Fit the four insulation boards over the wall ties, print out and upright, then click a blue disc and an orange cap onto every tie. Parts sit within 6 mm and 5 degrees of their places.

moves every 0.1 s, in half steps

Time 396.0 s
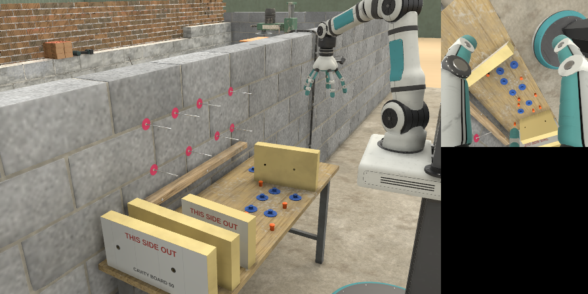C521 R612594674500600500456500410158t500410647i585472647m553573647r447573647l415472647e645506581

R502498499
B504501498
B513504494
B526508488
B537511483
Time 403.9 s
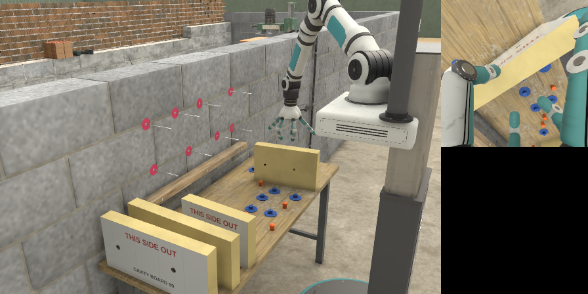C521 R580653694500600500456500410076t500455647i612464630m527537647r473537647l388464630e598506640

hold
hold
hold
R499524499
R499550499
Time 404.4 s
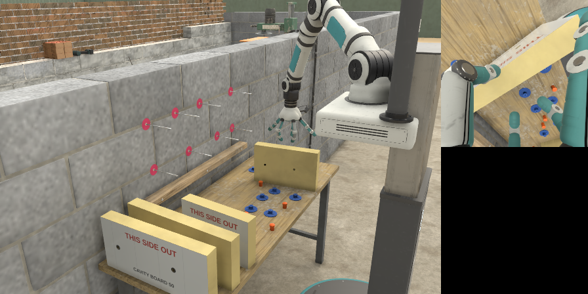C521 R580657694500600500456500410076t500455647i612464630m527537647r473537647l388464630e598507641

R500560497
R500556500
R501552499501500501500
R501546499t500502500m499498500r501498500
R501544499t500506500m497495500r503496500
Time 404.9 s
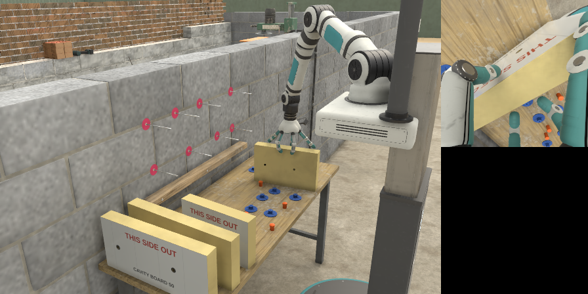C521 R580671694500600500456500410074t500456647i612463630m526537647r473537647l388464630e596518647

R501540499t500509500m495493500r505493500
R502524496t500511500m494491500r506491500
R500506497t500511500m493491500r507490500
Rt500506500m500500499r500500499
Rm501501499r499501499
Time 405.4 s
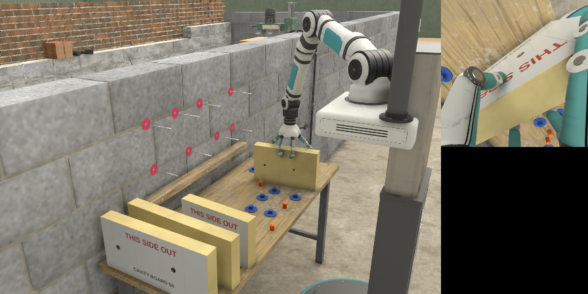C521 R580676694500600500456500410057t500468647i612463630m522531647r478531647l388463630e595523649

Rt500509496i499501501m494491496r506491496l500501500
Rt500517492i497502503m489483493r512483493l503502503
Rt500523488i494503506m485478490r515478490l506502505
R501494499i492503507l508503506
R501476499i492503507l507503506
R501454499t500521489l505503504
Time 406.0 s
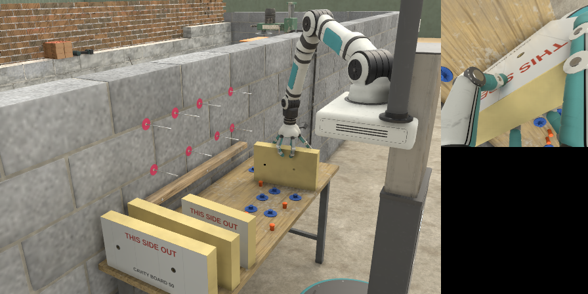C521 R580674694500600500456500410053t500471646i607464634m520530647r480531646l396464637e595522648

R499434499500504500500i493504505m487479490r512478490l503503503
R496428496500512500500
R492438497500522500500
R487458498499532499500i494504504m488478490l502503502
R485476498497536500500
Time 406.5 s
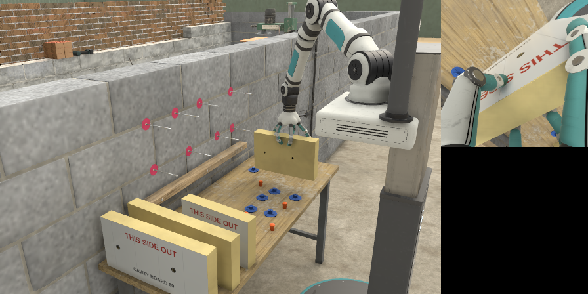C521 R578659694500600500443500418053t500471646i601465638m520531647r480531646l398465638e596510643

R482486501500538500500i494504504
R480488499500538500500
R480488499500538500500t500520490i494504504
R480486499501540501500
R479482498501540501500
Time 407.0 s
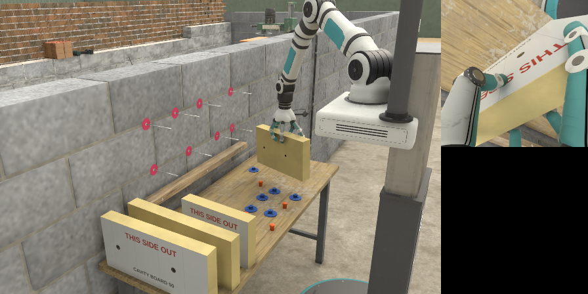C521 R572656694500600500417500444053t500471646i599466639m520531647r480531647l398465638e594509641

R476478498501538501500i494504504r511477490
R473476497500538500500
R470474500500538500500
R466474501500538500500
R462478503499538501500
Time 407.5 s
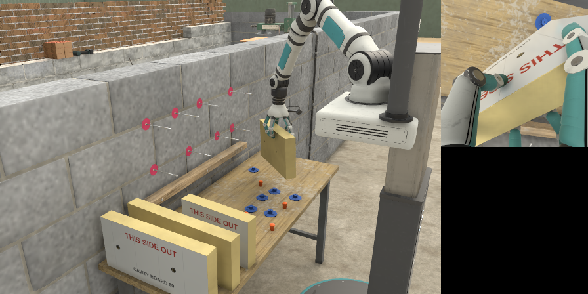C521 R565650694500600500403500477053t500471646i597466640m520531647r479531647l398465638e591507638

R462480505499538501500
R462480505500538500500
R463480504500538500500
R467482503500538503500
R469482501501538504500
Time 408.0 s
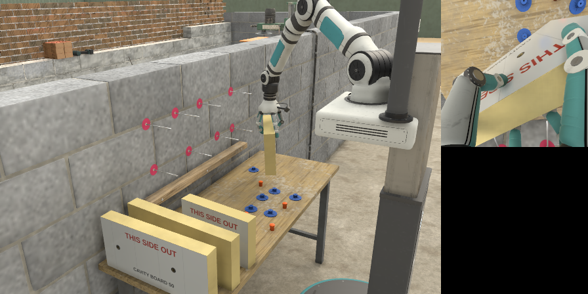C521 R554646696499600500401499512053t500471646i597466640m520531647r479531647l398465638e587507636

R472480502503538506500i495504503m489477490
R472480502504538507500
R467482506504538507500
R458482514504536507500
R451486523503526506500
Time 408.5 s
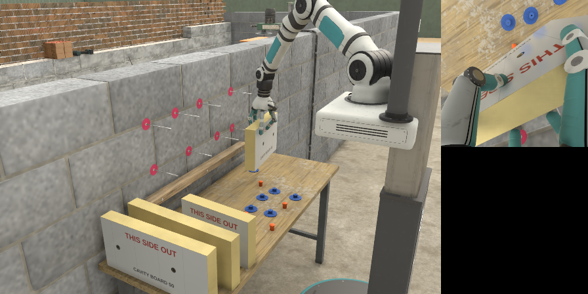C521 R545642698494600504412493546053t500471646i595467641m520531647r479531647l398465638e585506634

R451490526501516504500
R470494517500508503500
hold
R501496499501500501500
hold
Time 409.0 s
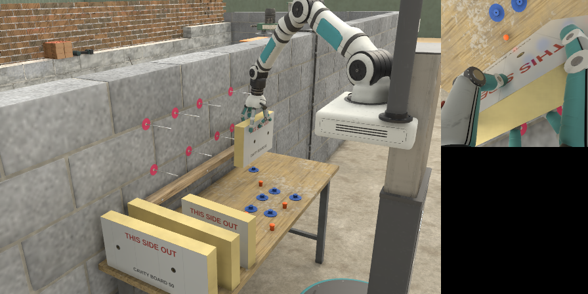C521 R538641702492600505416491553053t500471646i595467641m520531647r479531647l398465638e582509635

R501498499
hold
hold
hold
R503498500m490476489r511476489
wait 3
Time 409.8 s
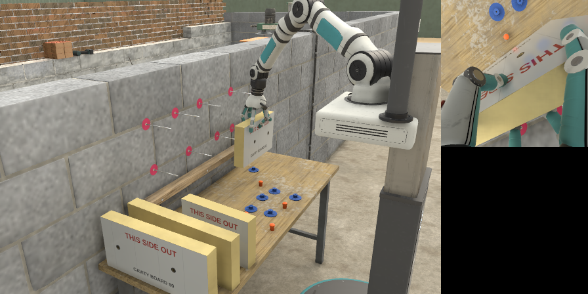C521 R538641702492600505416491553053t500471646i595467641m520531647r479531647l398465638e582509635

R480498499
R462500500503500500500
R462500503
R473498506501502501500
R483498508
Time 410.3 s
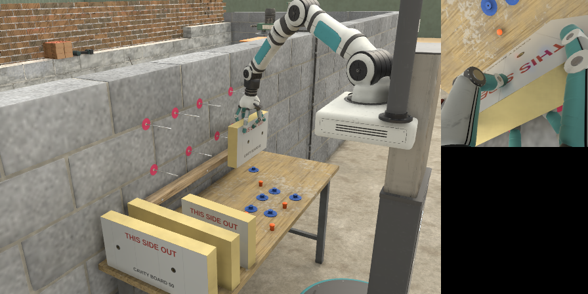C521 R530641703492599506416490553053t500471646i595467641m520531647r479531647l398465638e579512635

R487498507
R485496508
R487496507
R493498504
hold
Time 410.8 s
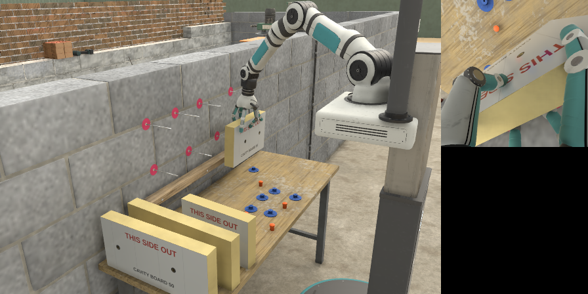C521 R527641705492599506416490553053t500471646i595467641m520531647r479531647l398465638e577515636

hold
hold
hold
R477496513501498501500
R455496528504498504500
R445498534504500504500
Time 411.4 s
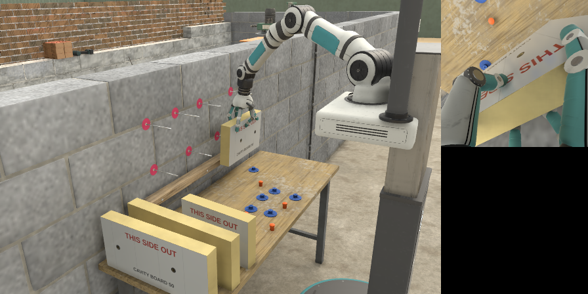C521 R521641709490599507416488552053t500471646i595467641m520531647r479531647l398465638e576518636

R449498530501500504500m491476490r510476490
R456496526
R467498520t500515493i498502502m491483493r509482493l500502500
R481498512t500505498i499501501m497494498r503494498l501501501
R494498503501500501500t500499500i499500500m500501500r500500499l501500500
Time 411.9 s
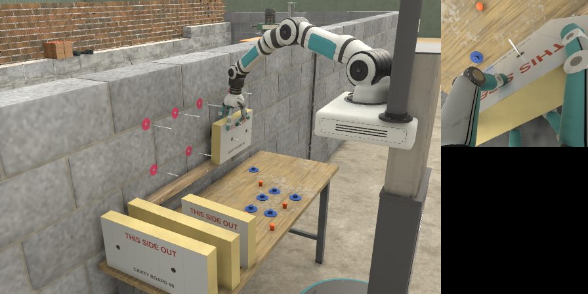C521 R511641715489599507416486552054t500470646i596466641m520532647r479532647l399465639e572529639

Ri499500500r499500500
Rt500499500m501500500r499500500l499500500
Rt500499500i500501500l498500499
Rt500497500m502501499r498501499
Rt500491500i506500497m504503499r496503499l495500497
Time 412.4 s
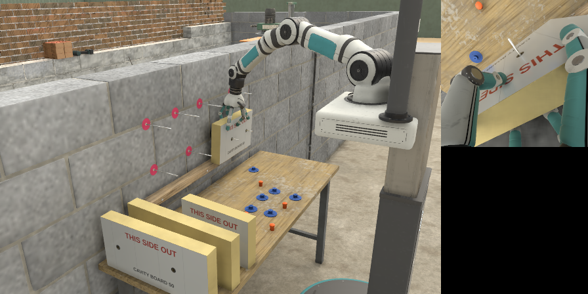C521 R511641715488599508416486552060t500467646i595467641m522534647r478534647l399464638e572529638

Ri513498493m505503499r496503499l493500495
Rt500494501i512498493m503501500r497501500l491499493
R503494497t500496501i510498493m502501500r498501500
R504474496t500494500i505499495m503503500r497503500
R509452495t500493500i504499496m504504500r497505500l496500497
